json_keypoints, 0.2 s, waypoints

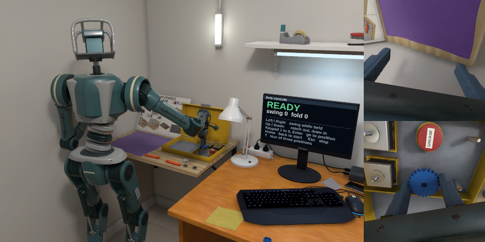R 441 -450 53, 0 0 -100, -100 -6 0, 47. L 428 196 146, 56 -11 -82, -71 45 -54, 110. Base. Camera -1352 -874 813, 91 28 -31, 29 -96 -2
{"right": {"points": [441.3, -450.3, 173.1, 474.4, -448.3, 53.0, 407.5, -452.7, 53.2]}, "left": {"points": [360.9, 209.9, 245.0, 381.3, 225.5, 111.0, 473.8, 167.2, 181.4]}, "base": [0.0, 0.0, 0.000]}

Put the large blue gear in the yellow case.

{"right": {"points": [441.3, -450.2, 159.1, 469.3, -448.6, 39.0, 412.6, -452.4, 39.2]}, "base": [-0.1, 0.0, 0.000]}
